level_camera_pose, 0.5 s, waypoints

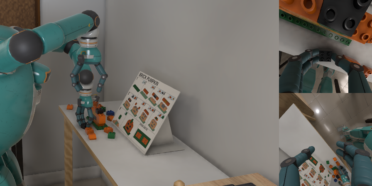R -165 356 1366, 1 100 1, -98 1 20, 56, tips 0 -37 146, 12 36 147, -12 36 147. L -238 659 1826, -1 100 0, 68 1 -73, 28, tips 0 23 145, 12 -22 147, -12 -22 146. Base. Camera 681, 1 26 97, 100 -4 0
R459589591501600501402501520056t500500500i500500500m500500500 L441665707499600500568501427028t500500500i500500500m500500500 B500500500

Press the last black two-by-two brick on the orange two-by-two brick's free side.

Rm500500501 L442653711499600500581501442012t500491497i500508498m500507498
